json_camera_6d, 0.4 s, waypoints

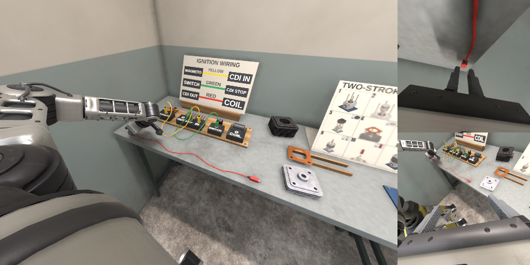R 321 125 61, -38 6 92, 89 -25 38, 110. L -321 -10 646, -67 31 67, -42 58 -69, 20. Base. Head 35 40. Camera 446, 0 -76 -64
{"right": {"position": [0.321, 0.125, 0.061], "rotation": [-0.252, -0.967, -0.040, 0.892, -0.248, 0.379], "gripper": 0.110}, "left": {"position": [-0.321, -0.010, 0.646], "rotation": [0.609, 0.749, 0.261, -0.422, 0.585, -0.693], "gripper": 0.020}, "base": [0.000, 0.000, 0.000], "head": [0.606, 0.700]}

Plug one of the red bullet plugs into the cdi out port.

{"right": {"position": [0.321, 0.125, 0.061], "rotation": [-0.252, -0.967, -0.040, 0.892, -0.248, 0.379], "gripper": 0.110}, "left": {"position": [-0.337, -0.001, 0.664], "rotation": [0.610, 0.748, 0.261, -0.423, 0.586, -0.691], "gripper": 0.020}, "base": [0.000, 0.000, 0.000], "head": [0.606, 0.700]}
